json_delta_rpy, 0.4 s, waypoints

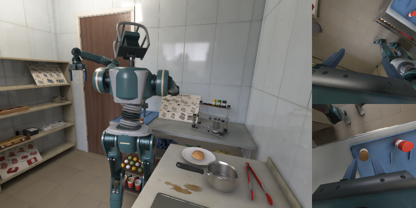R 384 3 95, 0 0 -100, 24 97 0, 41. L 154 472 425, 0 0 -100, 0 -100 0, 110. Base. Camera -991 -294 519, 97 12 -22, 13 -99 3

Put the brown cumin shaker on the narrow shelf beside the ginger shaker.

{"right": {"position": {"x": 0.1, "y": -1.1, "z": -26.8}, "rotation": {"roll": 0.1, "pitch": -0.4, "yaw": 0.0}}}
